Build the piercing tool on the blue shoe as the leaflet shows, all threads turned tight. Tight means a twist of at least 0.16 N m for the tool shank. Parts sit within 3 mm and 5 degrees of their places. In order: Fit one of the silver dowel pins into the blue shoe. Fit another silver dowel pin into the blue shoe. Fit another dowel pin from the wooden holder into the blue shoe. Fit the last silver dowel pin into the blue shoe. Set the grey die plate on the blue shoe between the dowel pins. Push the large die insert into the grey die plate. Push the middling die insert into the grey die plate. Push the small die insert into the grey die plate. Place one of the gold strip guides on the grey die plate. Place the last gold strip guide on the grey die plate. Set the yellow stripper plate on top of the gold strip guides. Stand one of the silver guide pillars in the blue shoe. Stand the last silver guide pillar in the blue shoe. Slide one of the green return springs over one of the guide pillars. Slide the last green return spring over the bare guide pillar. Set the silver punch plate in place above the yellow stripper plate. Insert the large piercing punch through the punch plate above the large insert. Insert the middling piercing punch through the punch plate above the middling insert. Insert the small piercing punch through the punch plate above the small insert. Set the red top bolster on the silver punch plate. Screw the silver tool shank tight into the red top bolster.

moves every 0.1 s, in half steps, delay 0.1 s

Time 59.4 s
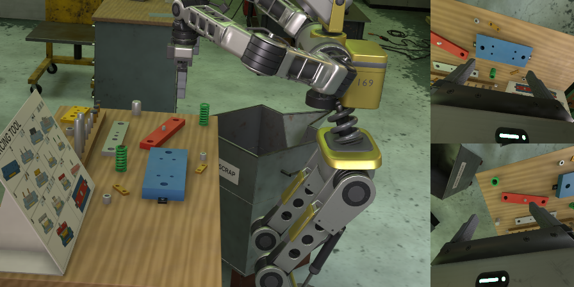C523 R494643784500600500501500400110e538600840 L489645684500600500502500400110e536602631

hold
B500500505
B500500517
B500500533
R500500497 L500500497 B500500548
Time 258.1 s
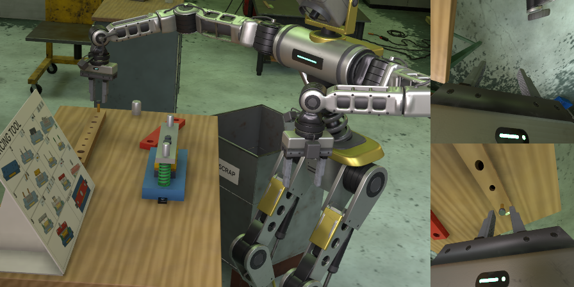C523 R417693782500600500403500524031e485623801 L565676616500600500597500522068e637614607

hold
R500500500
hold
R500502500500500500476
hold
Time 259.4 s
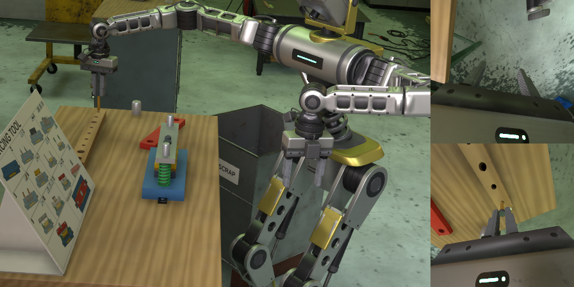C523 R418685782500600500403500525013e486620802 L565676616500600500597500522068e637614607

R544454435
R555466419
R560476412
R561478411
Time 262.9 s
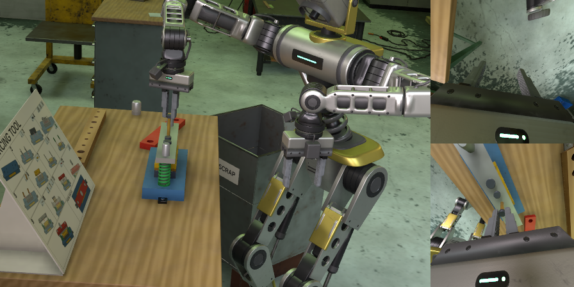C523 R481666687499600499403500524013e480601759 L565676616500600500597500522068e637615607

R500512500
R500512500
R500510500
R500510500
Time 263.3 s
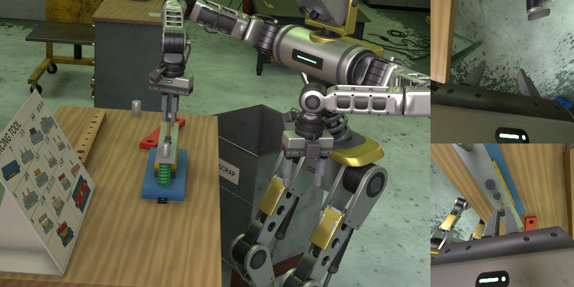C523 R481669687499600500403500524013e480602759 L565676616500600500597500522068e637615607

R500510500
R500510500
R500510500
R500512500
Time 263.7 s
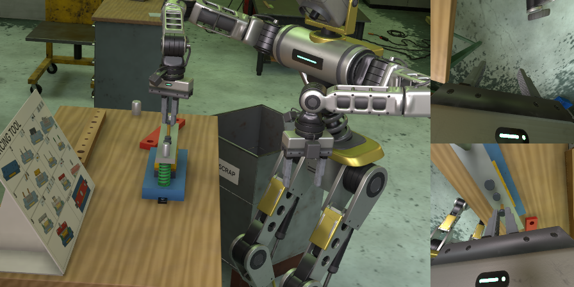C523 R481671687499600499403500525013e480603759 L565676616500600500597500522068e637615607

R500512500
R500510500
R500510500
R500510500
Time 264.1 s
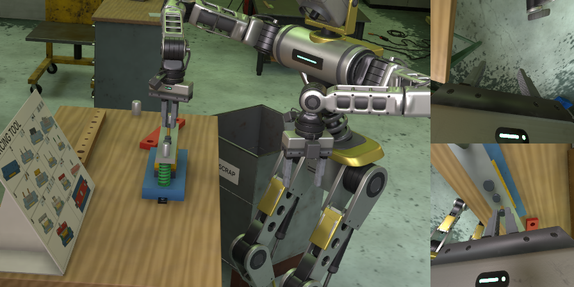C523 R481673687499600499403500525013e479604759 L565676616500600500597500522068e637615607

R500510500
R500510500
R500512500
R500512500
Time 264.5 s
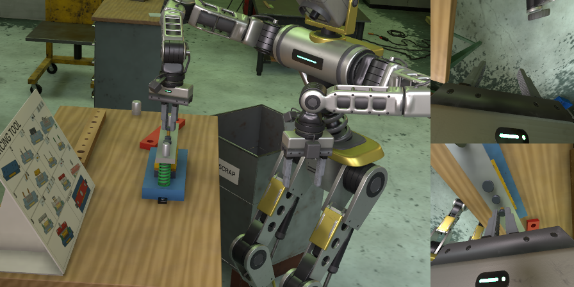C523 R481676687499600499403500525013e479605758 L565676616500600500597500522068e637615607

R500510500
R498510499
R498510499
R498510499
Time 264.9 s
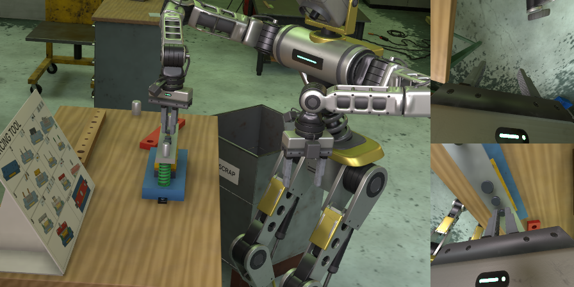C523 R481678687500600500403500524013e479607758 L565676616500600500597500522068e637615607

R498510499
R498510499
hold
hold
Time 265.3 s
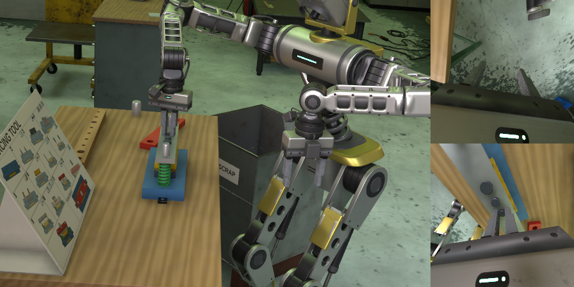C523 R481680688499600500403500524013e479607758 L565676616500600500597500522068e637615607

R500500500
hold
hold
hold
R498500499500500500510
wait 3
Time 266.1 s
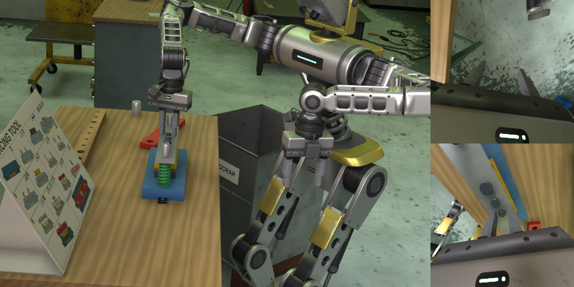C523 R481680687499600500403500524023e479607758 L565676616500600500597500522068e637615607

R502500501
R502490501
R499478502
R498456513
R496438529
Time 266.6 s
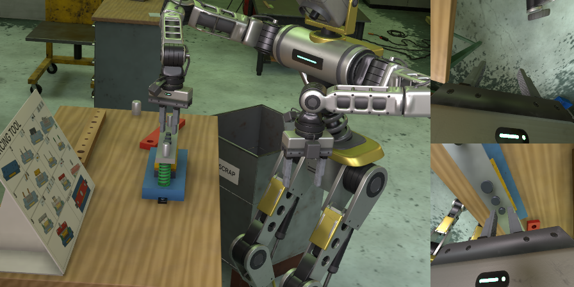C523 R481677688500600500403500524023e479607758 L565676616500600500597500522068e637615607

R494446560500502500500
R490474591500504500500
R487494608500504500500
R487500611500504500500
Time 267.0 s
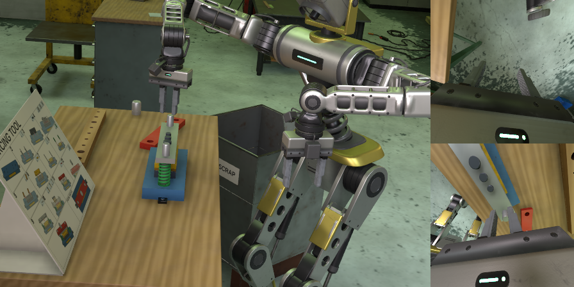C523 R479668703499600499403499526023e479604772 L565676616500600500597500522068e637615607

R490502611503504500500e524520608
R488502610503504500500e532524604
R488502610
R488504610501504498540
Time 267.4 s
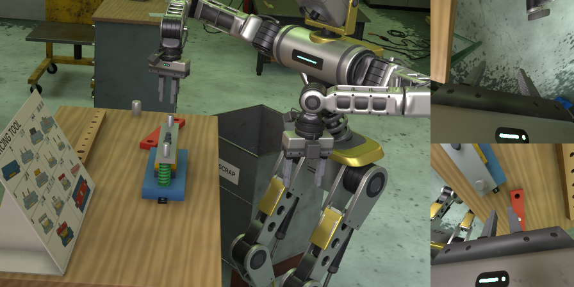C523 R477668726499600499404499529023e484608795 L565676616500600500597500522068e637615607

R488504610501504498540
R488506610501504498522
R489530595
R491560575502502501500
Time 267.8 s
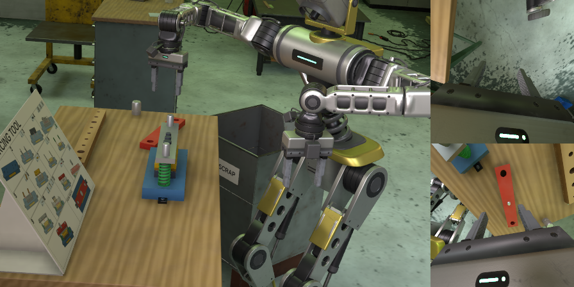C523 R475669749500600499405501531066e496620816 L565676616500600500597500522068e637615607

R493586544
R497598518
R500590503
R500568500
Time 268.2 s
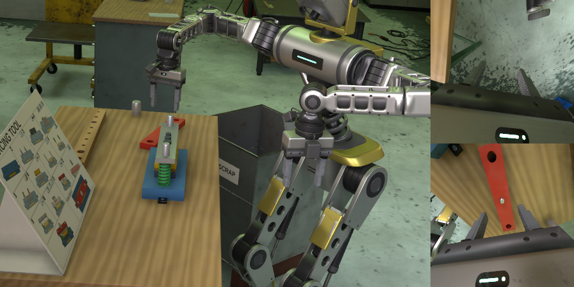C523 R474688757500600500405500532066e503627823 L565676616500600500597500522068e637615607

R498542499
R498524499
R501512498
hold
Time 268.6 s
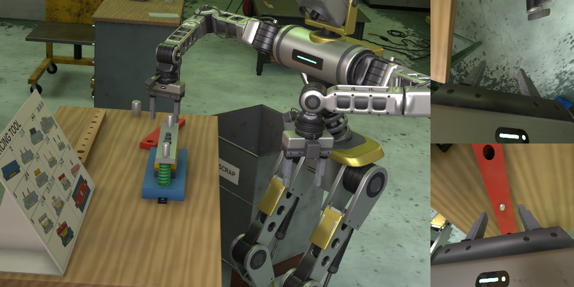C523 R474696757500600500405500532066e502627822 L565676616500600500597500522068e637615607

R500500500
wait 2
R500510500
R500520500
R500534500
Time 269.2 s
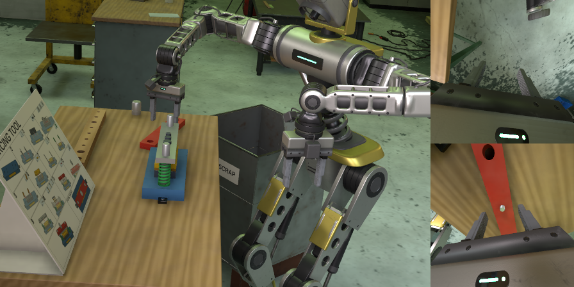C523 R474698757500600500405500532066e502627822 L565676616500600500597500522068e637615607

R500542500
R500540500
R500530500
R500520500
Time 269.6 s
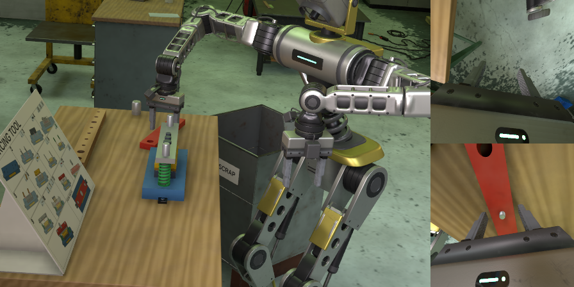C523 R474706757500600500405500532066e500627820 L565676616500600500597500522068e637615607

R500512500
hold
R500502500
R500500500501500498473
